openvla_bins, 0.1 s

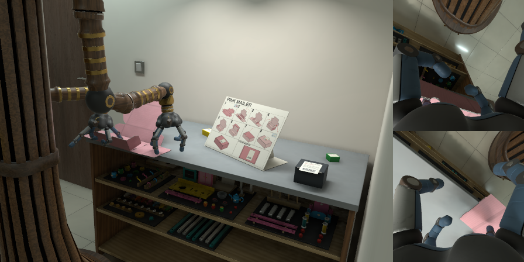R -119 83 1684, 11 98 16, -78 -1 63, 180, tips 0 -59 179, 105 0 169, -1 140 160, -34 0 132. L -502 83 1754, -14 97 19, -69 5 -72, 195, tips 0 151 153, 34 0 132, -1 -140 160, -34 0 132. Base. Camera 1447, 4 -96 -29

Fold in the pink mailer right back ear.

143 124 143 128 117 124 235 128 128 128 130 128 128 128 128 128 128 128 128 128 128 128 128 128 128 255 128 128 128 128 128 128 129 127 128 128 128 128 128 128 128
